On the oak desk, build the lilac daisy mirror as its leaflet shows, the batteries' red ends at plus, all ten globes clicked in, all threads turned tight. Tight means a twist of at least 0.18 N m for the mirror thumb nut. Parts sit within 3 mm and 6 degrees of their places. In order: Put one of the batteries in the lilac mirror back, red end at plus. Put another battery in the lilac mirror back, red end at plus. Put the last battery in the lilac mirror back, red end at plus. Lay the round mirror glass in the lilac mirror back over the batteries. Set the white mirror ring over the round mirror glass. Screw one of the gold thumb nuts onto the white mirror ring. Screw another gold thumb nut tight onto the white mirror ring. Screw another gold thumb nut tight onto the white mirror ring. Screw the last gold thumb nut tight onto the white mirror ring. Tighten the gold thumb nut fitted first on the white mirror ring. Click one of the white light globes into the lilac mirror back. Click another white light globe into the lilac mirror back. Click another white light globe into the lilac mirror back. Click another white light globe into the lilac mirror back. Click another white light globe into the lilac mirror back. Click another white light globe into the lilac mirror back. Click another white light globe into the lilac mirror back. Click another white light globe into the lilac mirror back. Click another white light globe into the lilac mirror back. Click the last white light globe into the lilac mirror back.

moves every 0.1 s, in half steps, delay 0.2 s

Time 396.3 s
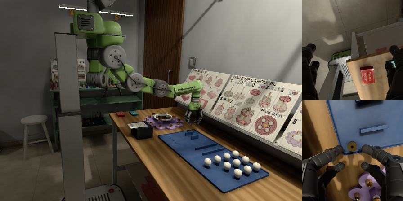C515 R577615558500600500404500472032t519476647i518524646m482524646r482476646e511549518 L417596676500600500599500510126t518574647i518426647m482426647r482574647e412556602

hold
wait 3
R498500497
hold
R498500497
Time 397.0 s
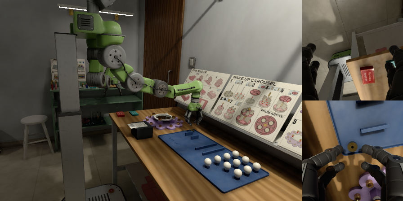C515 R577616558500600500404500473032t519476647i518524646m482524646r482476646e511549518 L417596676500600500599500510126t518574647i518426647m482426647r482574647e412556602

hold
R498498497
R497500500
R494514509500496500500
R490530517501494502500
R492540516
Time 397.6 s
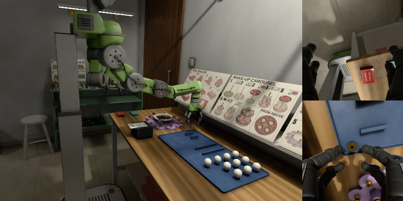C515 R577617558500600500404500473032t519476647i518524646m482524646r482476646e510550518 L417596676500600500599500510126t518574647i518426647m482426647r482574647e412556602

R496542511502498499500
R498542504
R499536498t500503500i500497500m500498500r500502500
R499520496t500505500i500495500m500496500r500505500
